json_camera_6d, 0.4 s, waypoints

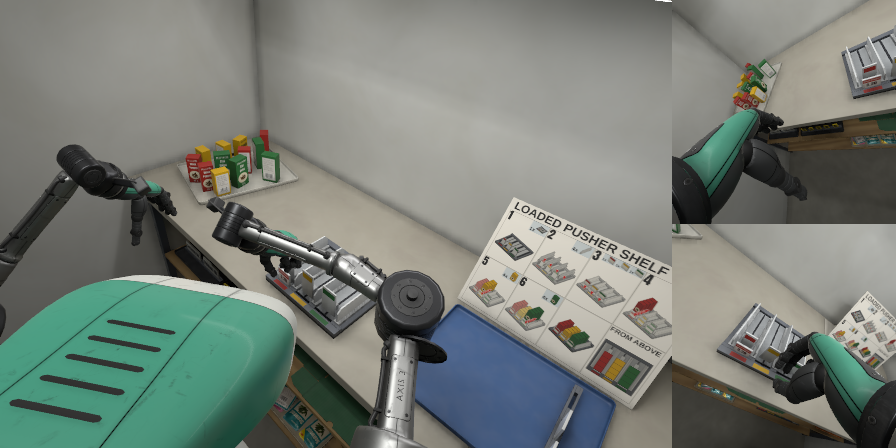R -126 100 870, -7 76 65, 74 -40 55, 14, tips 15 32 124, 24 61 125, 6 62 125, -10 41 66, -21 39 59. L -404 2 866, -6 80 60, -32 55 -77, 96, tips 15 12 123, 21 -106 124, 4 -106 125, -13 -107 122, -28 -104 102. Base. Camera 772, 6 -80 -60
{"right": {"position": [-0.126, 0.100, 0.870], "rotation": [-0.673, -0.514, 0.532, 0.736, -0.398, 0.547], "gripper": 0.014, "thumb": [0.015, 0.032, 0.124], "index": [0.024, 0.061, 0.125], "middle": [0.006, 0.062, 0.125], "ring": [-0.010, 0.041, 0.066], "little": [-0.021, 0.039, 0.059]}, "left": {"position": [-0.404, 0.002, 0.866], "rotation": [0.947, 0.234, -0.219, -0.315, 0.553, -0.771], "gripper": 0.096, "thumb": [0.015, 0.012, 0.123], "index": [0.021, -0.106, 0.124], "middle": [0.004, -0.106, 0.125], "ring": [-0.013, -0.107, 0.122], "little": [-0.028, -0.104, 0.102]}, "base": [0.000, 0.000, 0.000]}

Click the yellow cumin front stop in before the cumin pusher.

{"right": {"position": [0.021, 0.110, 0.895], "rotation": [-0.914, -0.330, 0.236, 0.390, -0.554, 0.736], "gripper": 0.025, "thumb": [0.015, 0.027, 0.124], "index": [0.024, 0.067, 0.125], "middle": [0.006, 0.067, 0.125], "ring": [-0.010, 0.041, 0.066], "little": [-0.021, 0.039, 0.059]}, "left": {"position": [-0.404, 0.002, 0.865], "rotation": [0.947, 0.235, -0.219, -0.315, 0.554, -0.770], "gripper": 0.096, "thumb": [0.015, 0.012, 0.123], "index": [0.021, -0.106, 0.124], "middle": [0.004, -0.106, 0.125], "ring": [-0.013, -0.107, 0.122], "little": [-0.028, -0.104, 0.102]}, "base": [0.000, 0.000, 0.000]}
